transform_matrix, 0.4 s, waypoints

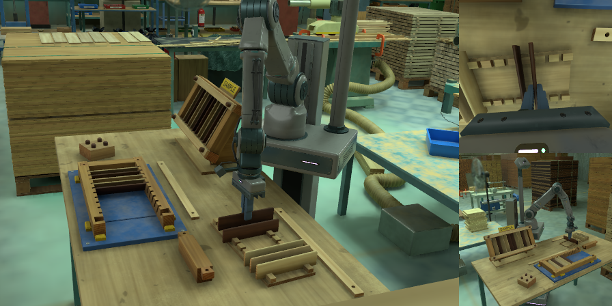R 477 43 67, 0 0 -100, -63 -78 0, 6. Base. Camera 1730 534 754, -86 -38 -35, -42 91 4
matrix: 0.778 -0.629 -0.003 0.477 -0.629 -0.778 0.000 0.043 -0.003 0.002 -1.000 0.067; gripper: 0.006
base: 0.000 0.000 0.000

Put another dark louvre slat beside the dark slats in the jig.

matrix: 0.773 -0.633 -0.032 0.482 -0.634 -0.772 -0.042 0.010 0.002 0.052 -0.999 0.118; gripper: 0.000
